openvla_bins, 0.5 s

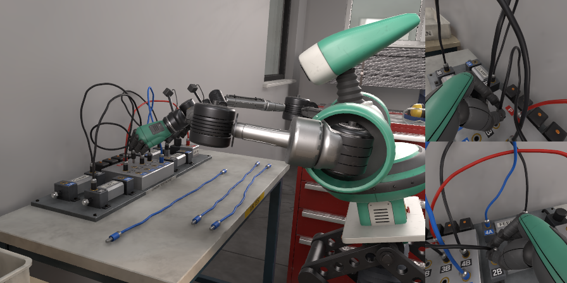R -154 -7 1355, -52 82 -24, -60 -15 79, 0, tips 18 40 125, 23 53 127, 6 45 63, -10 43 55, -22 42 51. L -251 20 1219, -55 59 60, 68 -10 72, 0, tips 16 -38 125, 16 -56 127, 6 -43 69, -10 -41 61, -22 -40 55. Base. Camera 413, 5 -98 -21

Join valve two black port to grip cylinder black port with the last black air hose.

129 135 129 81 129 112 0 128 128 128 128 128 128 128 128 128 128 128 128 128 128 128 129 134 130 117 127 132 0 128 128 128 128 128 128 128 128 128 128 128 128 128 128 128 128 128 128
